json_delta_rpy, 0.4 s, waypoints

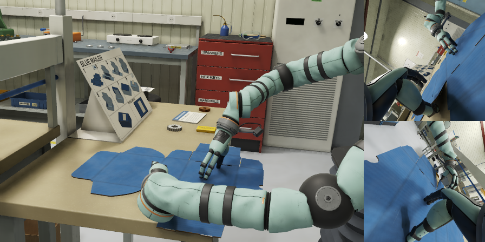R 497 -51 813, 20 -5 -98, 35 94 2, 78, tips 11 -6 104, 17 85 106, 3 84 105. L 618 133 833, 32 -56 -76, -12 77 -62, 53, tips 13 -7 104, 18 -72 105, 4 -72 105. Base. Camera 427 947 1255, 15 -94 -29, -98 -17 4

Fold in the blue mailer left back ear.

{"right": {"position": {"x": -0.6, "y": -1.3, "z": -12.4}, "rotation": {"roll": -0.2, "pitch": 0.3, "yaw": 0.0}, "grip": 0.78, "thumb": {"thumb_x": 2.0, "thumb_y": 15.4, "thumb_z": 1.9}, "index": {"index_x": 0.6, "index_y": -7.9, "index_z": 1.4}, "middle": {"middle_x": 0.0, "middle_y": -4.5, "middle_z": 0.0}}, "left": {"position": {"x": 5.2, "y": -36.1, "z": 17.9}, "rotation": {"roll": 10.9, "pitch": 1.1, "yaw": -6.7}, "grip": 0.64, "thumb": {"thumb_x": 0.0, "thumb_y": -1.0, "thumb_z": 1.0}, "index": {"index_x": 0.0, "index_y": -0.1, "index_z": 0.0}}, "base": {"forward": -0.2, "left": 0.0, "turn_left": 0.0}}
